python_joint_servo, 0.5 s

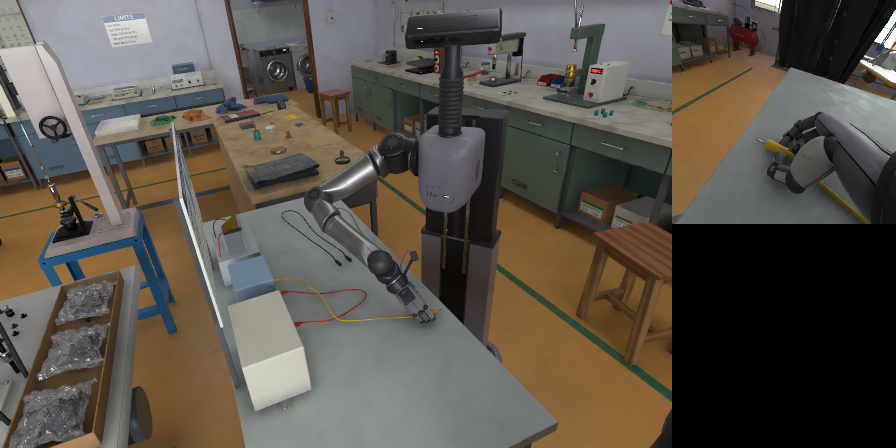R joints 61 45 82 114 71 26 -148, 344 67 820, -40 39 -83, 70 72 0, 2, tips 14 28 90, 16 47 91, 6 37 57, -8 34 52. Torso joints 794. Base. Camera 1149 366 1606, -70 -51 -49, -54 84 -10
arm.servo_j([1.070, 0.788, 1.426, 1.988, 1.242, 0.450, -2.583])
arm.gripper.move(0.002)
arm.move_thumb(0.014, 0.028, 0.090)
arm.move_index(0.016, 0.047, 0.091)
arm.move_middle(0.006, 0.037, 0.057)
arm.move_ring(-0.008, 0.034, 0.052)
torso.move(0.794)
base.move(0.000, 0.000, 0.000)

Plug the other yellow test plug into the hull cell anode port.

arm.servo_j([0.916, 1.044, 1.621, 2.254, 0.712, 0.581, -1.938])
arm.gripper.move(0.000)
arm.move_thumb(0.016, 0.040, 0.084)
arm.move_index(0.018, 0.036, 0.085)
arm.move_middle(0.006, 0.037, 0.054)
arm.move_ring(-0.008, 0.034, 0.049)
